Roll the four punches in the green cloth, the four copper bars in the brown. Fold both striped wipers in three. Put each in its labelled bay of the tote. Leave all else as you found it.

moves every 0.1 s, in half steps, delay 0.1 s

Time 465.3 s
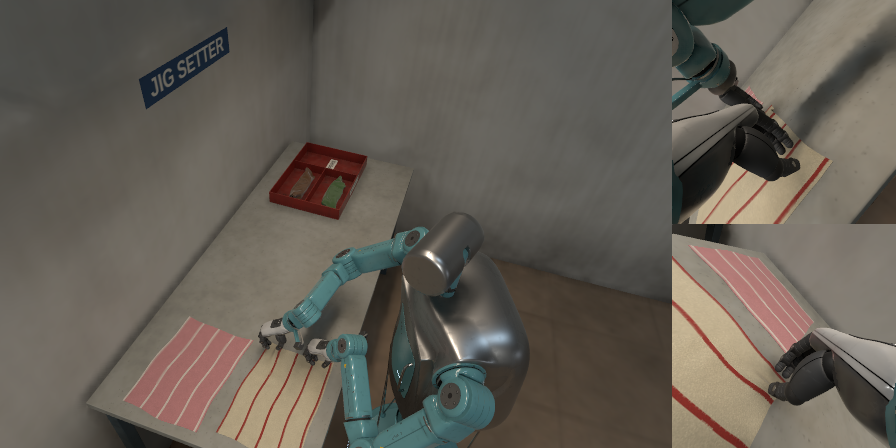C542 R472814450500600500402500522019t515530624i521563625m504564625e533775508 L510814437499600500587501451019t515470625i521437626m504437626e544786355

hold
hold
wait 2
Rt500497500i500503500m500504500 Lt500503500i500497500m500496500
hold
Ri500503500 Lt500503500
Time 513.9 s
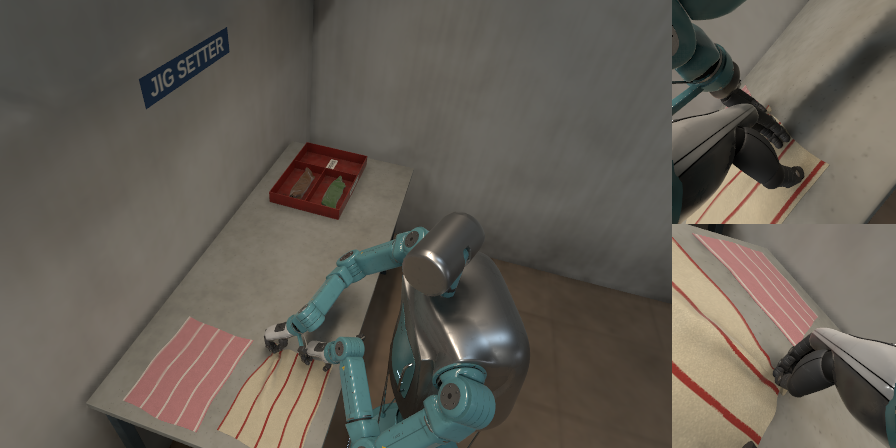C542 R475820451499600500402499522000t514547622i521552624m504550623e536778509 L509820439499600501587501450043t515482624i522424625m504424625e546787356

Lt500500501
R503508500 L498510499m500501500
Li499500500
hold
R500510500 L500508497m500499500
hold
hold
R503508500 L498510499
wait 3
R502510501 L500508497
Lt500500499
hold
L498510499
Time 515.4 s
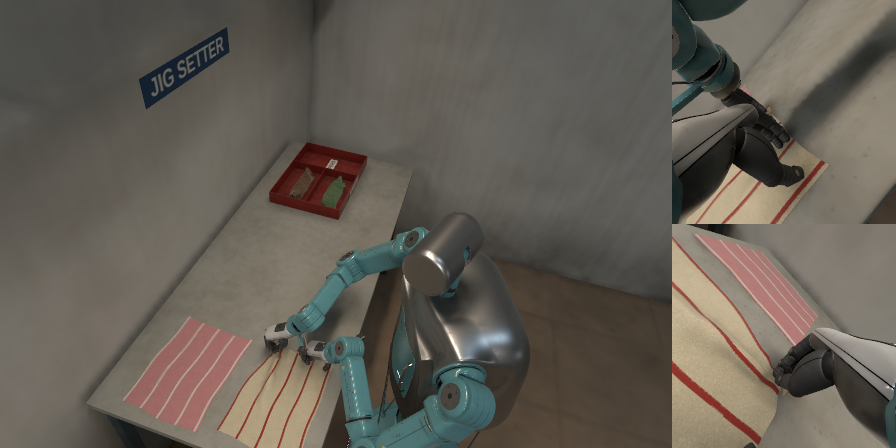C542 R475820451499600500402499522000t514546622i521552624m504550623e536778509 L509819439499600500587501450043t515482625i521424625m504424625e546787356

hold
Li500501500
hold
hold
R502508501 Lt500499501i501500500
hold
hold
R500510500
hold
hold
L498508499i499500500
R502508501
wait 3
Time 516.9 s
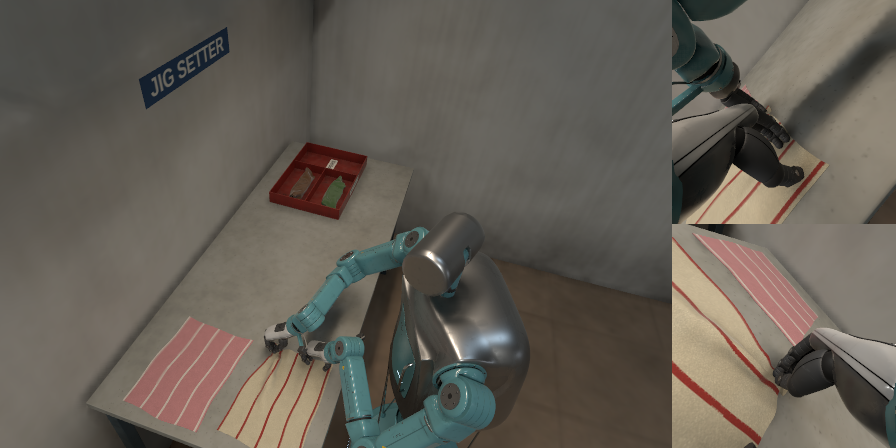C542 R475820451499600500402499522000t514546622i521552624m504550623e536778509 L509819439499600500587501450043t515482625i521425625m504425625e546787356

R502510501
hold
hold
L500510497
hold
hold
R502508501 L498508499
Lt501500500
hold
R502510501
hold
L500510497
hold
hold
L498510499
hold
L498508499
hold
Li501500501
hold
L498510499i501500500
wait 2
L498508499
hold
Li499500500
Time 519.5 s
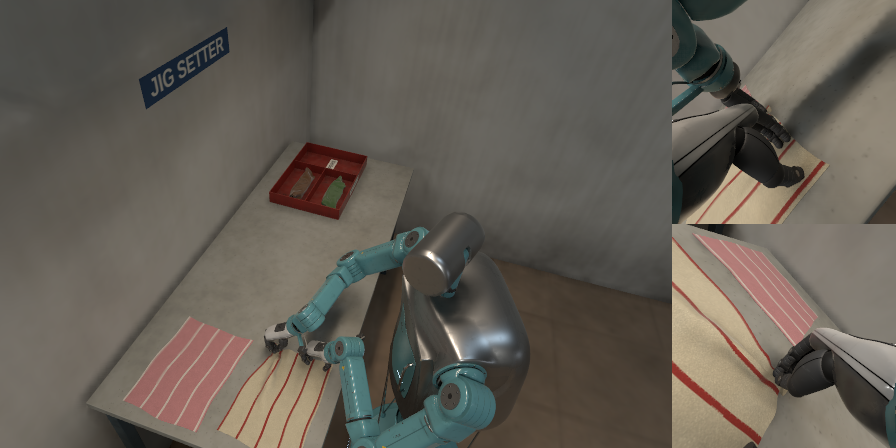C542 R475820451499600500402499522000t514546622i521552624m504550623e536778509 L509820439499600500587501450043t515482624i521425625m504424625e546787356

Lt500499500
L498510499
hold
hold
hold
Li500499500
L498508499t500498500
hold
hold
hold
hold
L498510499
hold
hold
L498508499
hold
Lm500501500
hold
L498510499
Lt501497500
Li500501500
L498508499
Lm500500499
hold
Li501500500m500499500
hold
L498510499
hold
hold
L498508499
Li499500500
hold
Lt500499500
hold
L498510499
hold
hold
L498508499t501499500
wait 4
L498510499
Li500499500
hold
L498508499
Li500499501
hold
hold
L498510499i501499500
hold
hold
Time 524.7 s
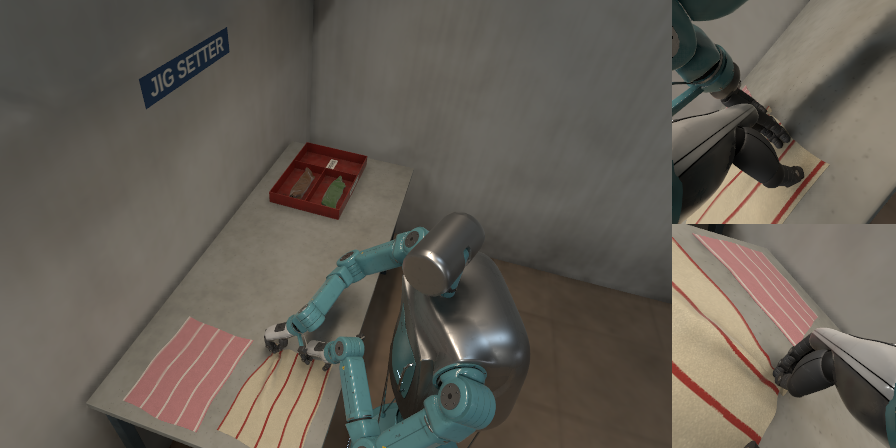C542 R475820451499600500402499522000t514546622i521552624m504550623e536778509 L509820439499600501587501450043t515482624i522425626m504424625e546788356

L498508499
hold
Lt501499501
hold
Li499498500
L498510499
hold
Li500501500
L498508499t500499500
hold
Lt500499499
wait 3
L500508497
hold
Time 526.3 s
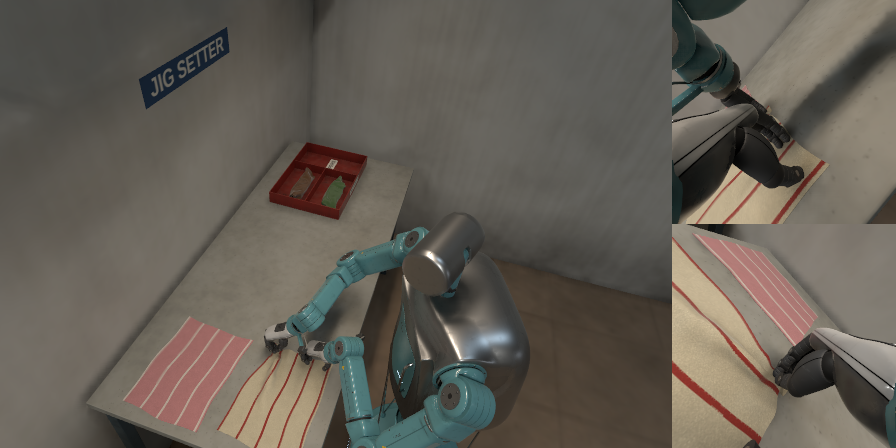C542 R475820451499600500402499522000t514546622i521552624m504550623e536778509 L509820439499600501587501450043t515482624i521424626m504424625e546788356

L498510499
hold
hold
hold
L500508497i500501499
hold
Lt500500501
L498508499
Li500499501
hold
hold
hold
Lt500501500
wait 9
Lt500501500
Li501500499
hold
hold
hold
L498510499i499500501
Lt499502500
L498508499
hold
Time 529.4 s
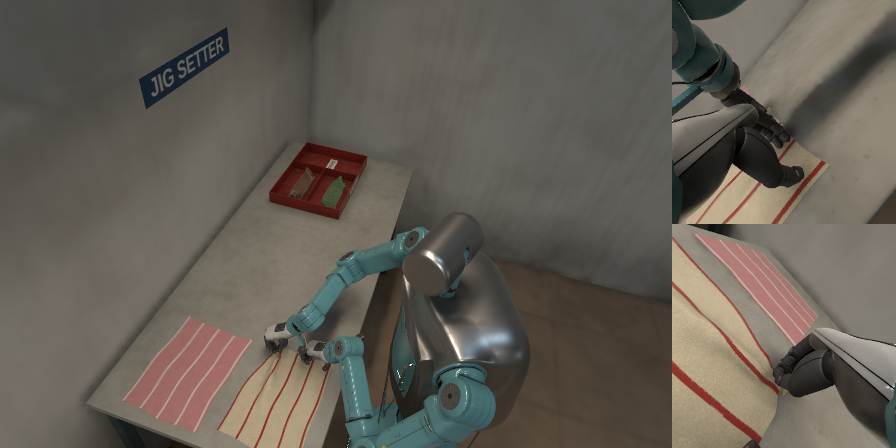C542 R475820451499600500402499522000t514546622i521552624m504550623e536778509 L508820439499600501587501450043t515482624i521425625m504424625e546787357

hold
hold
L500510497i500499500
Lt500500501
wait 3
L498508499
hold
Lt500501500
L500510497
hold
hold
L498508499
hold
hold
L500510497
hold
hold
Lt501500499
hold
L498508499
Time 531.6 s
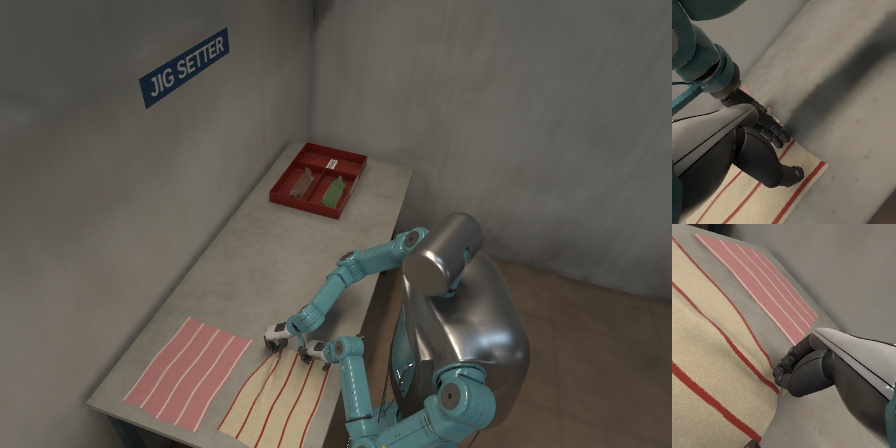C542 R475820451499600500402499522000t514546622i521552624m504550623e536778509 L509820439499600500587501450043t515482624i521424625m504424625e546788357

hold
L498510499t500500501
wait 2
L500510497
L500508497
Lt501499500
hold
L498510499
hold
Li501500500
hold
L498508499
hold
Lt500499501
Li499500500
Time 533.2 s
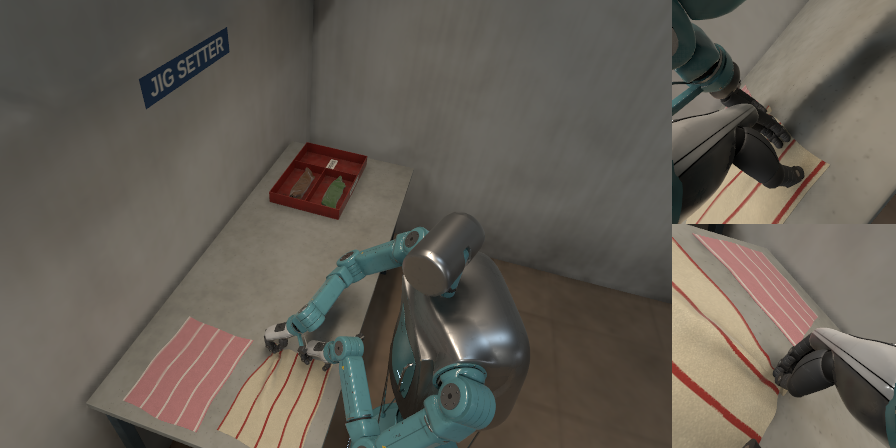C542 R475820451499600500402499522000t514546622i521552624m504550623e536778509 L508819439499600500587501450043t515482625i522425625m504424625e546788357

hold
hold
hold
Lt500499500
L498508499
hold
hold
Lt500499499
hold
hold
L498508499
hold
hold
L498510499
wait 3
L498508499i501499500
hold
Lt500499501
hold
Lt500498501
hold
Li499500500
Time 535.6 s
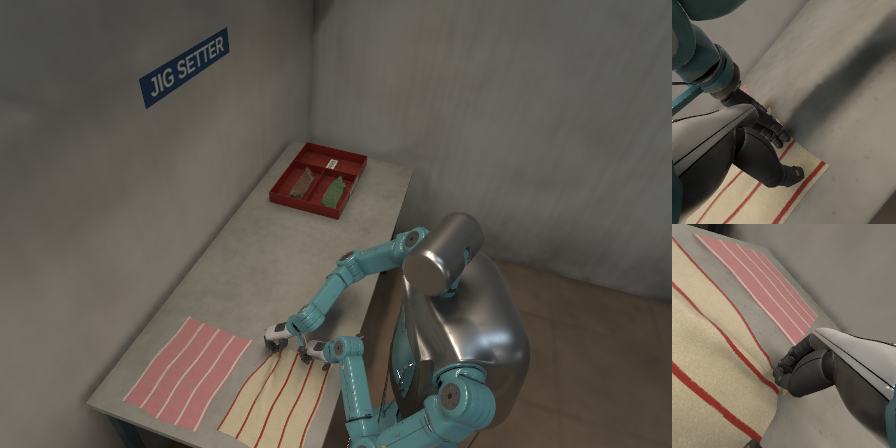C542 R475820451499600500402499522000t514546622i521552624m504550623e536778509 L508819439499600500587501450043t515482625i522424625m504424625e546788357

hold
hold
hold
L498508499
Lt500499499
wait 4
L498508499
hold
hold
L498510499i501501500
Lt500498501
L498508499m500500501
hold
hold
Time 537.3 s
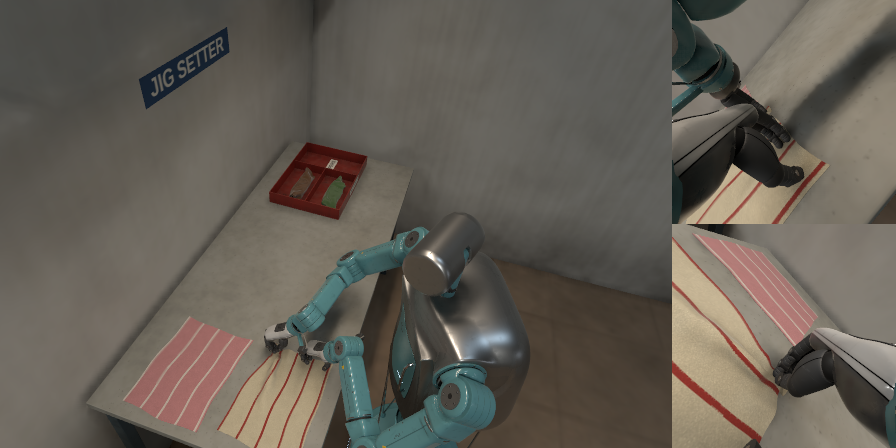C542 R475820451499600500402499522000t514546622i521552624m504550623e536778509 L508819439499600500587501450042t515482625i522425625m504425626e546788357

Li499500500
hold
L498508499m500500499
hold
Lt501498499
hold
hold
hold
L498508499t500499500
Li500499500
hold
hold
L498510499
Lt500500501
L498508499
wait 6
L498508499
hold
hold
Lt500501499
hold
hold
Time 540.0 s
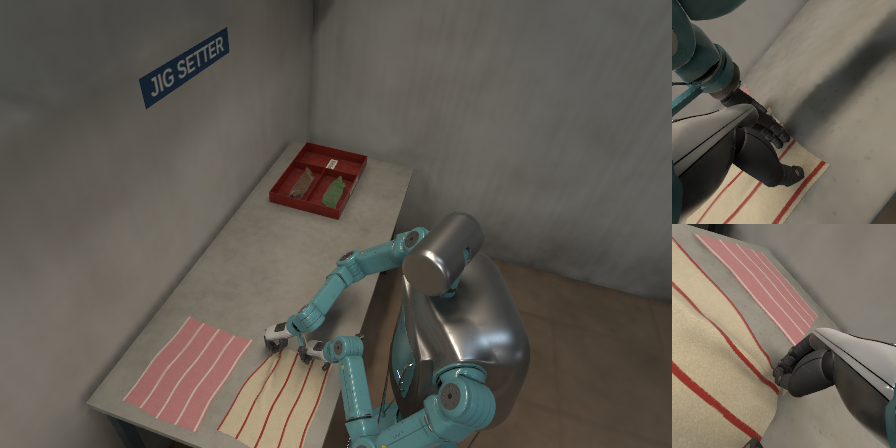C542 R475820451499600500402499522000t514546622i521552624m504550623e536778509 L508820439499600500587501450042t515482625i521424625m504425625e546788357

hold
L498508499
Lt500500501
L500510497
Li500500501
hold
L498508499
hold
Li500500499
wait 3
